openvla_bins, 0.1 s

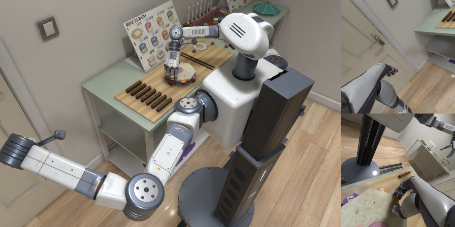R 23 -205 1381, -2 69 72, -16 71 -69, 18, tips 15 27 125, 24 61 125, 7 59 126, -10 40 66, -22 39 59. L -420 159 812, -1 69 72, 58 59 -55, 96, tips 15 12 123, 21 -106 124, 4 -106 125, -13 -107 122, -28 -104 102. Base. Camera 925, 1 -69 -72

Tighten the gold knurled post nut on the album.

128 128 128 127 155 156 0 128 132 127 128 126 127 128 126 127 128 128 126 128 128 127 128 128 128 128 128 128 255 128 128 128 128 128 128 128 128 128 128 128 128 128 128 128 128 128 128
